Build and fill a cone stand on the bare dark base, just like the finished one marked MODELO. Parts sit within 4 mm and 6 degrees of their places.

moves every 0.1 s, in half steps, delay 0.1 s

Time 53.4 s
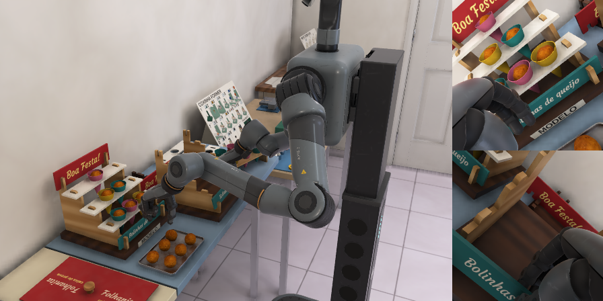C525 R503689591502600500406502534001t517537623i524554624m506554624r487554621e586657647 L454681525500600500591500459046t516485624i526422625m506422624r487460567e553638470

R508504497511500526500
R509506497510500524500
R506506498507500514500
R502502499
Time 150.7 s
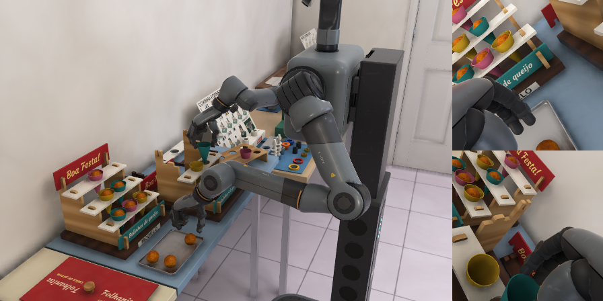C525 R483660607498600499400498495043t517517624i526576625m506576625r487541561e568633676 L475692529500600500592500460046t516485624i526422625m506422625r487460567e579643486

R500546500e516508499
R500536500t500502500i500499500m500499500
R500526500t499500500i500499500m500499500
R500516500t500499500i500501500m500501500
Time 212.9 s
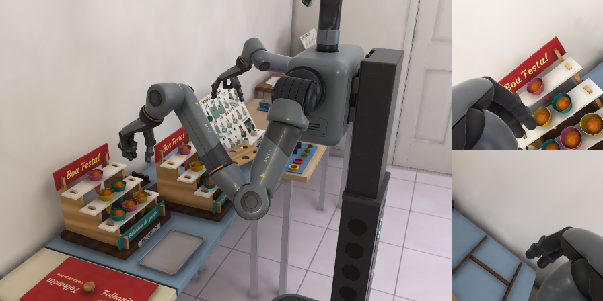C525 R504636673500600500408500540096t517487622i529606623m506607625r487540566e609617690 L441636535499600500592500461034t517479624i526429625m506428624r487460566e520649494

hold
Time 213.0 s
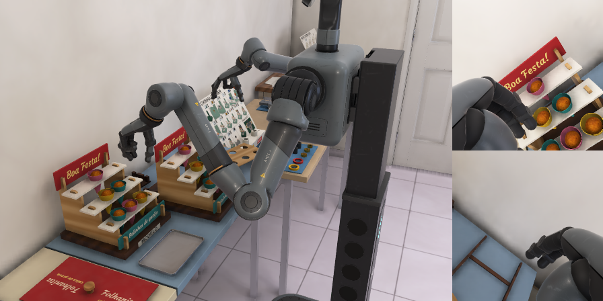C525 R504636673500600500408500540096t517487622i529606623m506607625r487540566e609617690 L441636535499600500592500461034t517479624i526429625m506428624r487460566e520649494

hold
hold
hold
hold
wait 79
done
